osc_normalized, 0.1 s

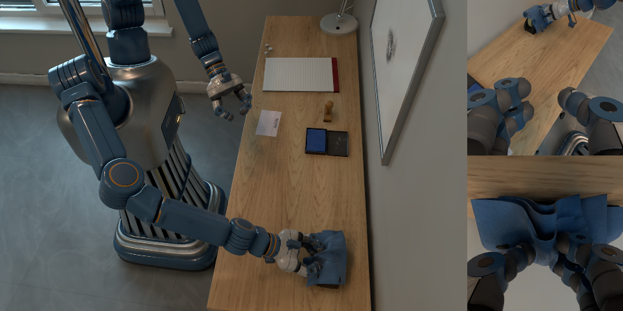R 691 -452 865, 87 7 -48, -7 100 3, 19, tips 0 -21 116, 15 21 117, -15 20 117. L 437 -97 1031, 49 -62 -62, -78 -62 0, 26, tips 0 25 116, 15 -23 117, -15 -23 117. Camera 633 -872 1811, -17 60 -78, 98 17 -9

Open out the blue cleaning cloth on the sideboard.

[-0.003, 0.000, 0.002, 0.000, 0.000, 0.000, 0.66, 0.000, 0.009, -0.002, 0.000, 0.000, 0.000, 0.000, -0.010, 0.000, 0.000, 0.000, 0.000, 0.000, 0.000, 0.000, 0.54, 0.000, 0.000, 0.000, 0.000, 0.000, 0.000, 0.000, 0.000, 0.000]
